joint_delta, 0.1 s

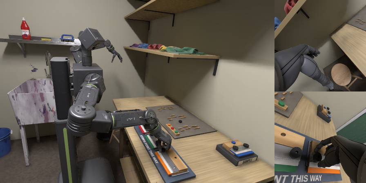R joints 107 114 -120 122 48 -55 52, 356 -514 58, 0 0 -100, 87 -50 0, 8, tips -2 25 105, 27 53 106, 6 37 59, -9 35 52, -18 34 47. L joints 38 119 -15 109 115 -69 10, 378 448 373, 0 0 -100, -100 0 0, 81, tips 13 10 103, 18 -89 104, 3 -90 105, -11 -90 102, -24 -88 86. Torso joints 667. Base. Camera -37 -1017 559, 39 87 -31, 92 -39 6

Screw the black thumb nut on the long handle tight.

R500500500500500500500492t509513499i493487496m500500500r500500500l500500500 B500500500
